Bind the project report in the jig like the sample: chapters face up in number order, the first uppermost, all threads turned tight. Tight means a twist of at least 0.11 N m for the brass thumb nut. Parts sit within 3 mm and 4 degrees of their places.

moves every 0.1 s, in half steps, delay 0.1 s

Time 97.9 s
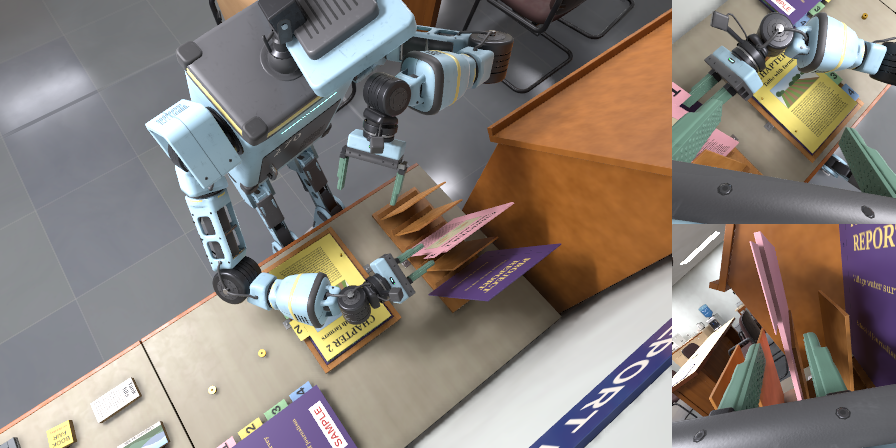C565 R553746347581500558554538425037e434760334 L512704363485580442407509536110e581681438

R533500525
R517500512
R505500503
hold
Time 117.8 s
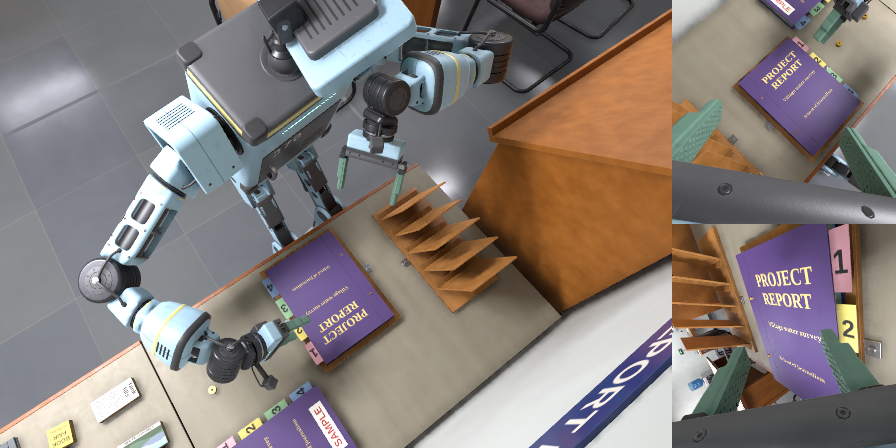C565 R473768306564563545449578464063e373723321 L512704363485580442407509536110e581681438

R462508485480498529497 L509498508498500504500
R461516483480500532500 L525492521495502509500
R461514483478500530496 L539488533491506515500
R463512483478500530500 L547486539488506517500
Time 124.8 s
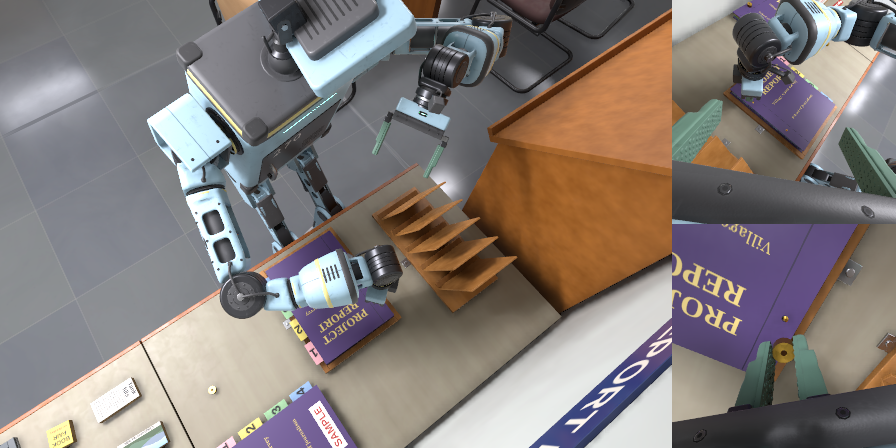C565 R522780331500600500525500597019e446729315 L530698378462564434410493544110e591696472

R485528510
R486532511
R491528508
R495522504
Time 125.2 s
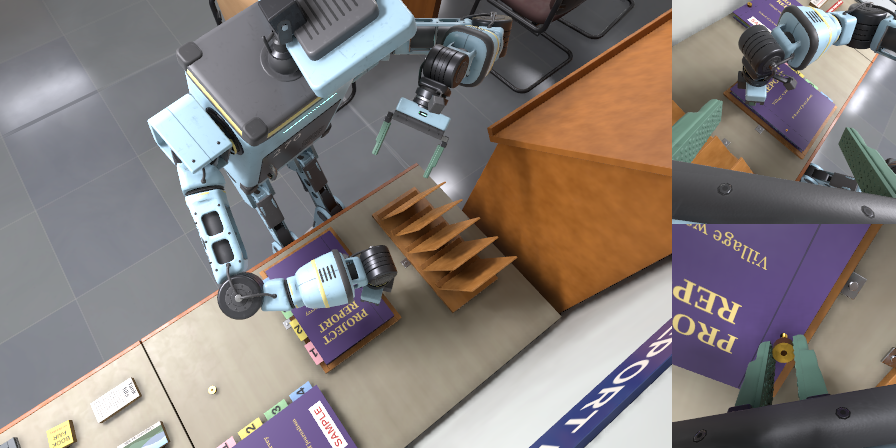C565 R519786333500600500525500597019e444731315 L530698378462564434410493544110e591696472

R498518501
hold
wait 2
R500500500
hold
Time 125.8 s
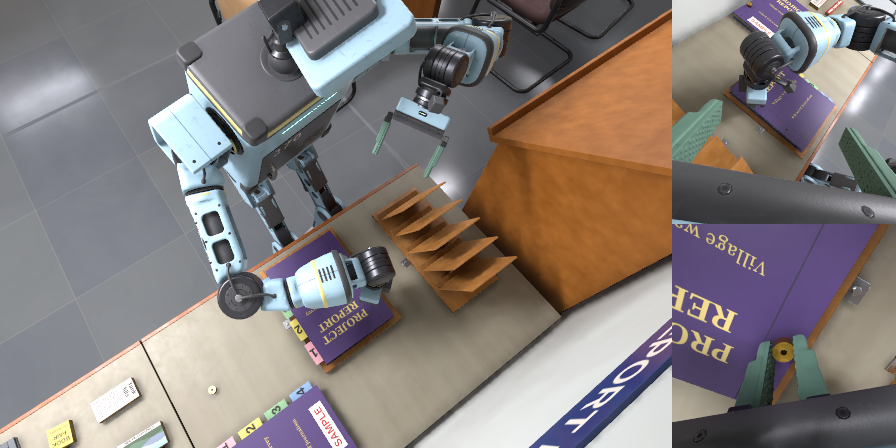C565 R519788334500600500525500597019e444732315 L530698379462564434410493544110e591696472

hold
hold
R500502500500548500506
R499504498500596500500
R499506498500614500500
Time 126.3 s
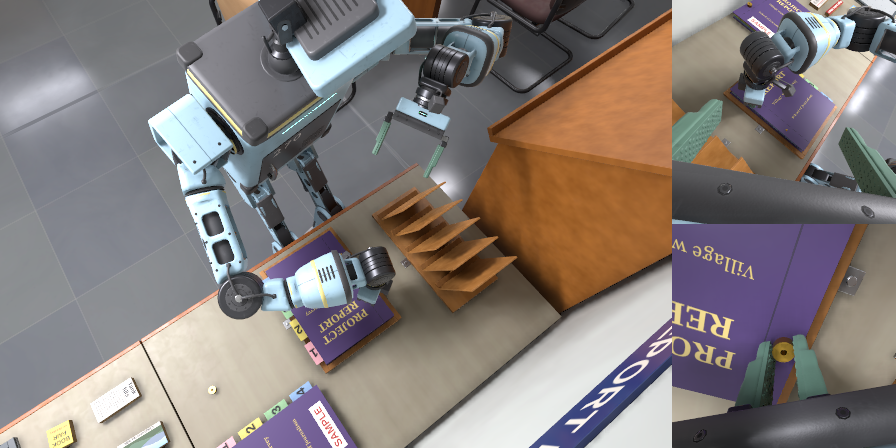C565 R519788334500600500548500588019e443733316 L530698379462564434410493544110e591696472

R500504500500616500500
R500504500500618500500e498530517
R500504500500618500500
R500504500500618500500
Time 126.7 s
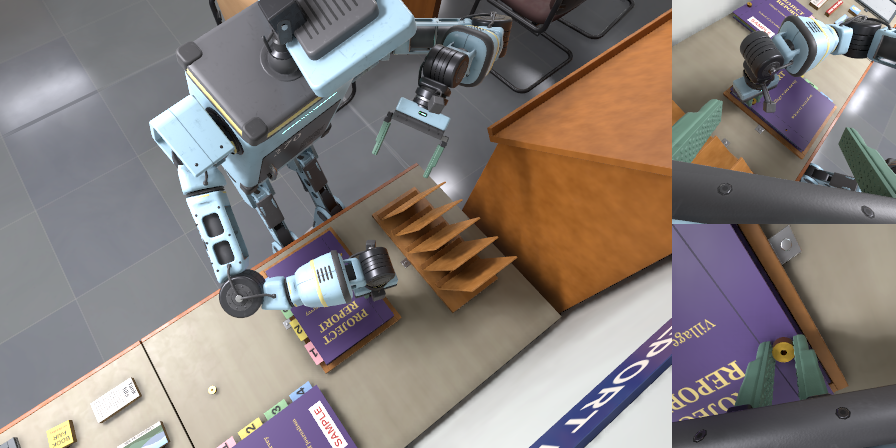C565 R519788334500600500598500520019e443738318 L530698378462564434410493544110e591696472

R500504500500616500500
R500504500500616500500e499534521
R500504500500618500500
R500504500498618501500
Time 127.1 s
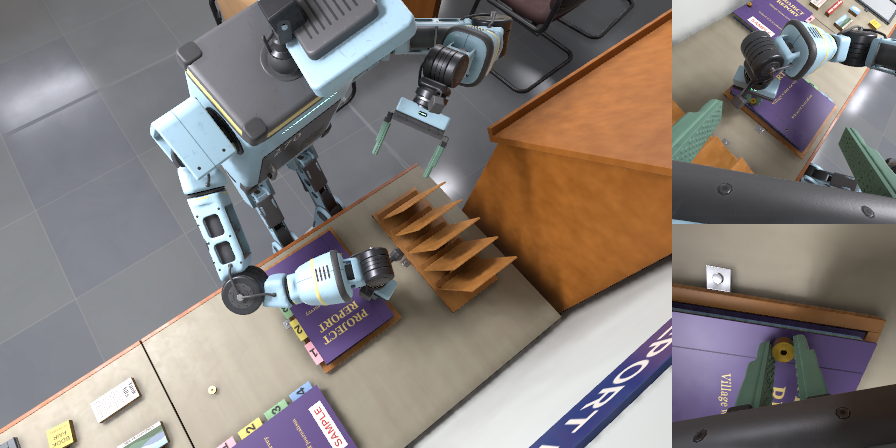C565 R519788334500600500579500438019e443744322 L530698379462564434410493544110e591696472

R500506500498616501500
R500506500500616500500e504534530
R500506500499618498500
R500506500500618500500
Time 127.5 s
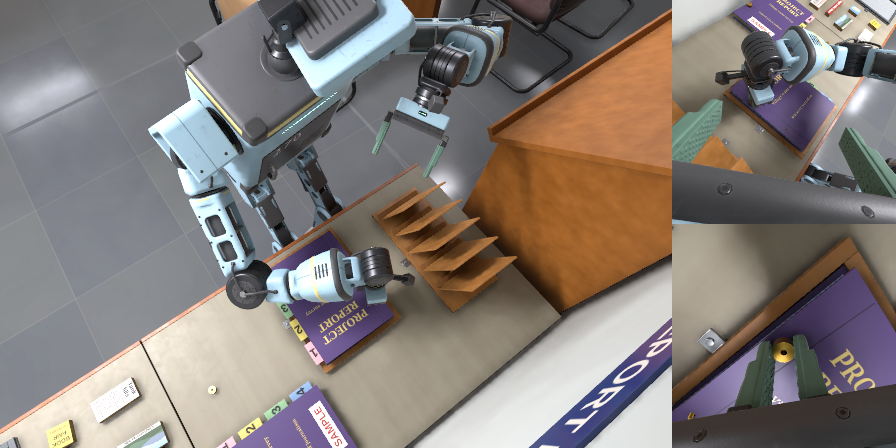C565 R519788334500600500504500400019e444750327 L530698379462564434410493544110e591696472

R500506500500618500500e509534539
R499506498498618501500
R499506498498616501500
R499506498500616500500
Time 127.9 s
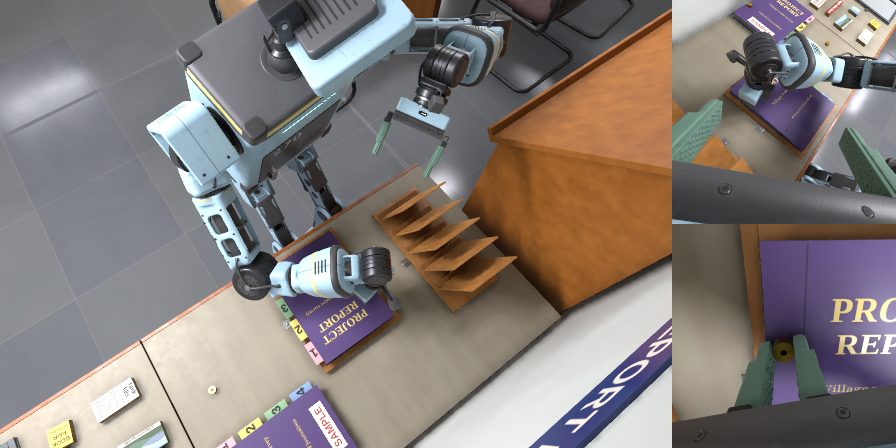C565 R519788334500600500425500433019e445757335 L530698379462564434410493544110e591696472

R499506498500612500500e506516521
R499504498500586503500e503504503
R499502498500556503500e500498497
R499502498500542500500
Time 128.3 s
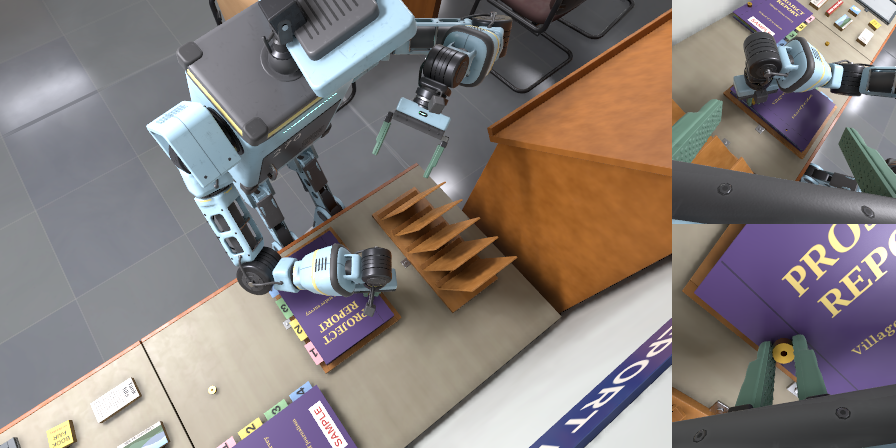C565 R519789334500600500400500498018e447761339 L531698379462564434410493544110e591697472

R499502498500538500500e499498498
R497500497498538501500
R497500497498542501500e499498496
R499500498498568501500e498496494
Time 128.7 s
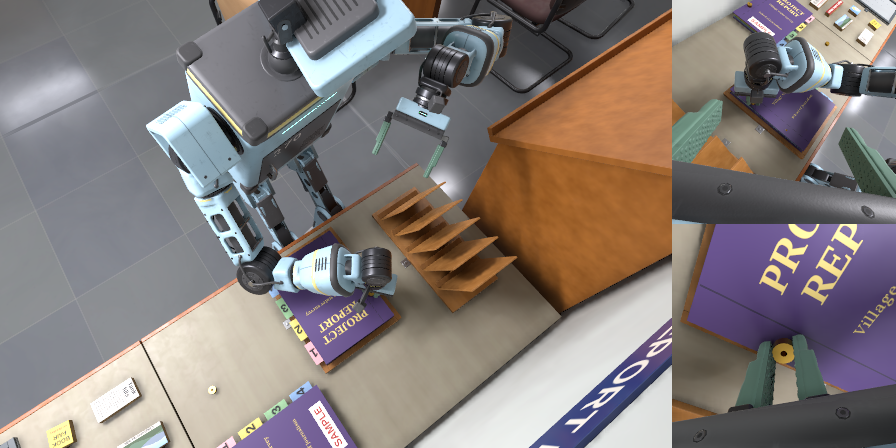C565 R519789334500600500404500527018e447761340 L531698379462564434410493544110e591696472

R499498498498596501500e498496494
R497496497500612500500e499496496
R496496498500612500500e499498496
R496494498498574501500
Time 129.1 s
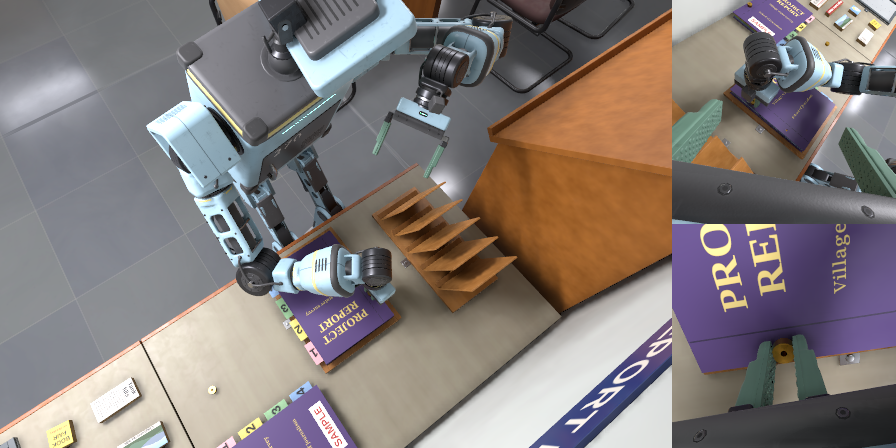C565 R519789334500600500445500584018e446760339 L531698378462564434410493544110e591696472

R497494500498528501500
hold
hold
R500500500500500500500
hold
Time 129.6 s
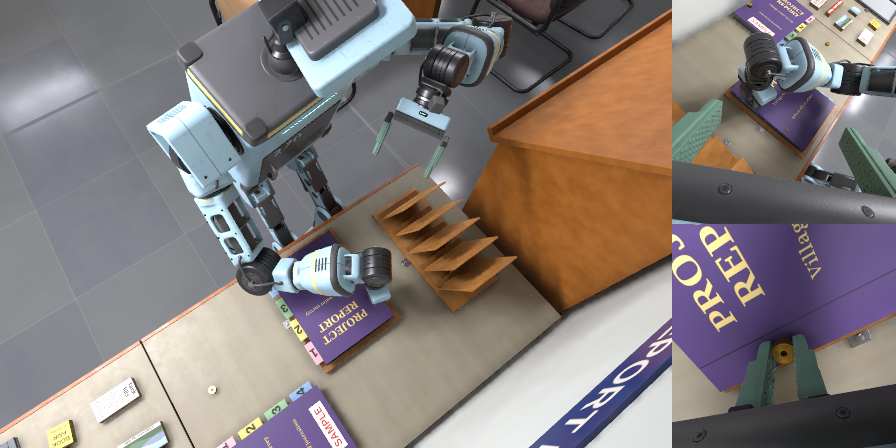C565 R519788334500600500465500594018e447760339 L531698378462564434410493544110e591696472

hold
hold
R500496500500448500511e487460446
R502494499500398500500e478416400
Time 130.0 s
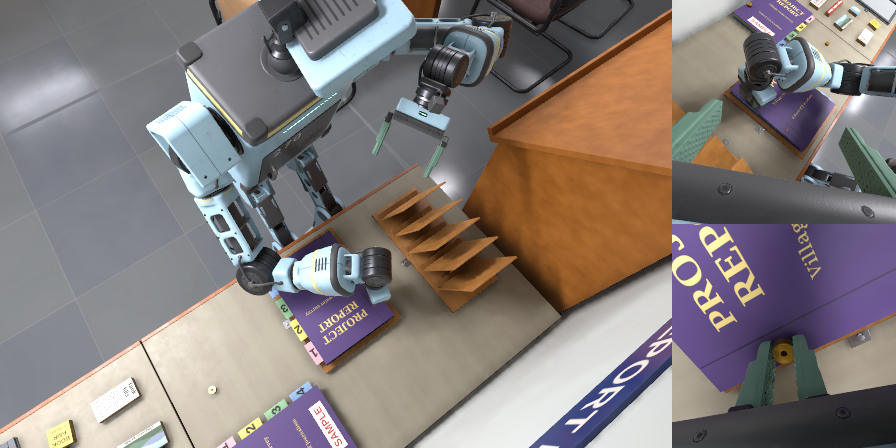C565 R519789334500600500461500592018e447760339 L530698378462564434410493544110e591696472

R499494496500382500500e480400403
R497500497501382502500
R499500498503382500500
R500502503503380500500
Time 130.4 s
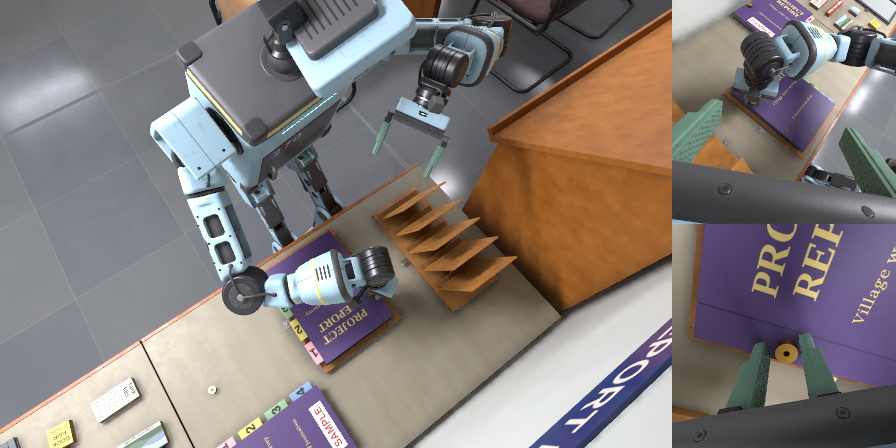C565 R519788334499600500404500529029e443743322 L530698378462564434410493544110e591696472

R500498500500380500500
R500498500500380500500
R500500500502380499500
R500500500502380499500
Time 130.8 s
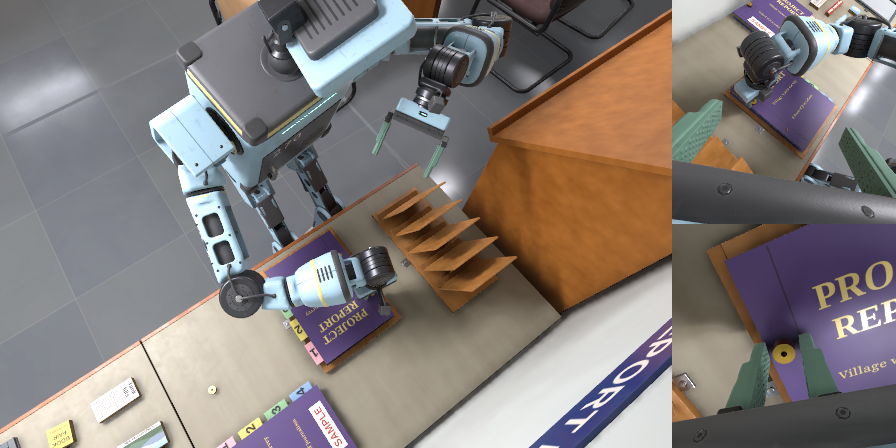C565 R519788334500600500418500443029e443738318 L530698378462564434410493544110e591696472

R502500499500380500500
R503500500500380500500
R501500502500382500500
R500500500500382500500
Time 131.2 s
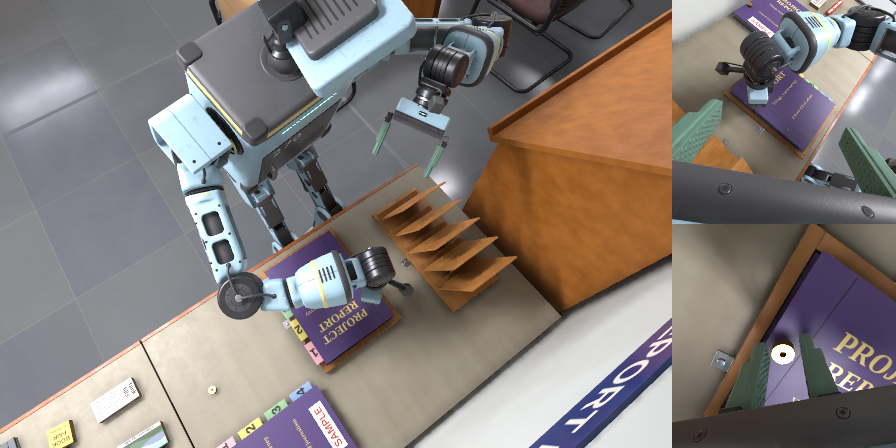C565 R519788334500600500493500400029e443732315 L531698378462564434410493544110e591696472

R500500500500380500500
R500500500500380500500
R500500500500380500500
R500500500501380502500
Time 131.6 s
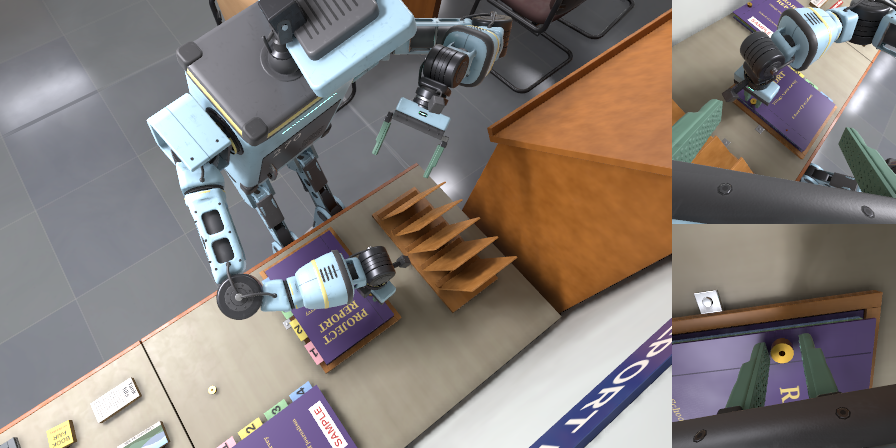C565 R519788334500600500574500433029e444728314 L530698378462564434410493544110e591696472

R500500500501382502500
R500500500500382500500
R500500500500380500500
R500500500500380500500
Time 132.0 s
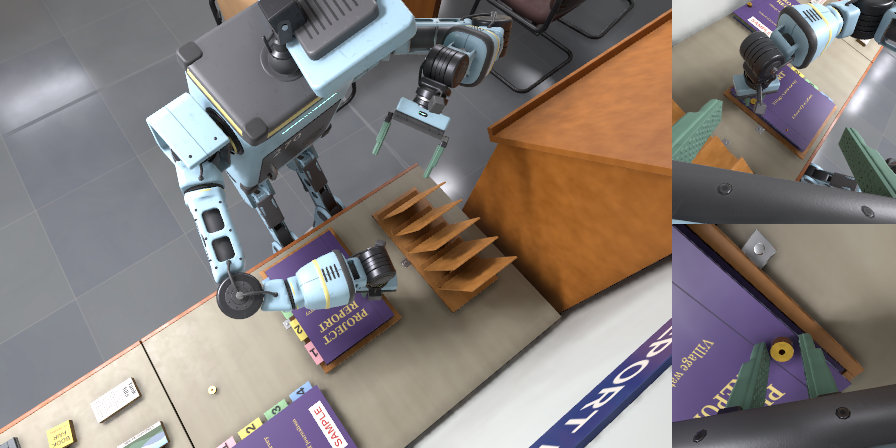C565 R519788334500600500599500515029e445724312 L531698378462564434410493544110e591696472

R502500499500380500500
R500500500500380500500
R501500502500382500500
R500500500500398500487
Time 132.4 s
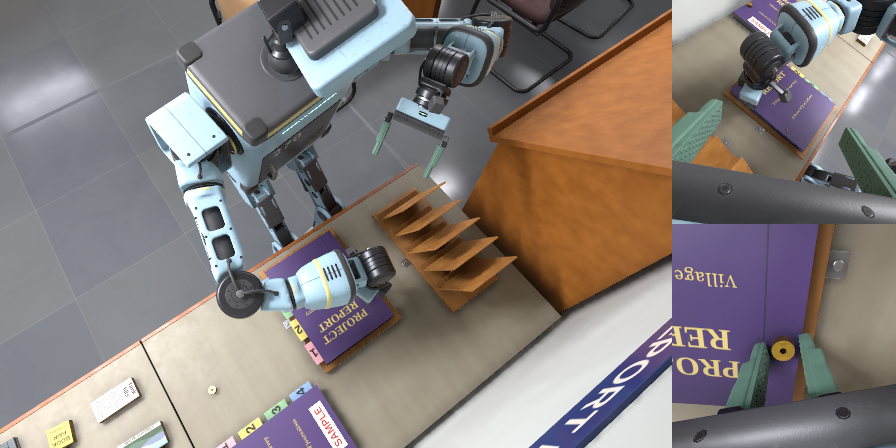C565 R519789334500600500549500587029e445720312 L530698378462564434410493544110e591696472

R500500500500480500500
R500500500500568500500
R500500500500610500500e498508501
R500500500500618500500
